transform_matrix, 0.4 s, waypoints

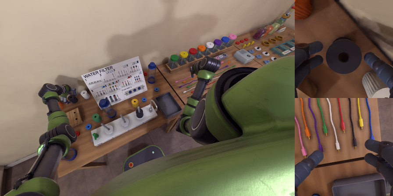R 401 -581 194, -5 -24 -97, -100 9 3, 61, tips 0 -39 145, 12 38 146, -12 38 146. L 772 309 57, 18 16 -97, 65 -76 0, 61, tips 0 39 146, 12 -38 146, -12 -39 146. Base. Camera 94 -31 830, 45 -23 -87, -45 -89 0
right matrix: -0.082 -0.995 -0.051 0.401 -0.967 0.092 -0.238 -0.581 0.242 0.029 -0.970 0.194; gripper: 0.061; thumb: 0.000 -0.039 0.145; index: 0.012 0.038 0.146; middle: -0.012 0.038 0.146
left matrix: 0.737 0.651 0.181 0.772 0.632 -0.759 0.156 0.309 0.239 -0.001 -0.971 0.057; gripper: 0.061; thumb: 0.000 0.039 0.146; index: 0.012 -0.038 0.146; middle: -0.012 -0.039 0.146
base: 0.000 0.000 0.000

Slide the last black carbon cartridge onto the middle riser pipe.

right matrix: -0.082 -0.995 -0.051 0.401 -0.967 0.092 -0.239 -0.581 0.242 0.030 -0.970 0.194; thumb: 0.000 -0.040 0.145; index: 0.012 0.039 0.146; middle: -0.012 0.039 0.146
left matrix: 0.736 0.651 0.183 0.772 0.632 -0.759 0.156 0.309 0.240 0.000 -0.971 0.054; gripper: 0.051; thumb: 0.000 0.034 0.146; index: 0.012 -0.033 0.146; middle: -0.012 -0.034 0.146
